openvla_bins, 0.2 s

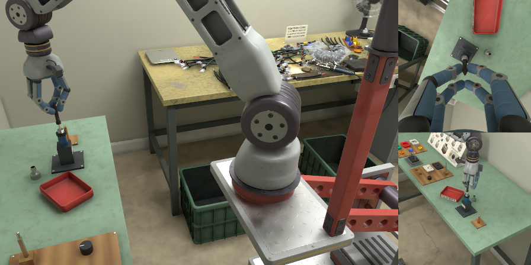R -403 -72 942, -1 86 51, -65 39 -65, 4, tips 18 -9 146, 18 11 146, -18 5 145, -18 -6 145. Camera 613, 0 -85 -52

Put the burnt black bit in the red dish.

128 114 117 128 128 128 1 128 128 128 128 128 128 128 128 128 128 128 128
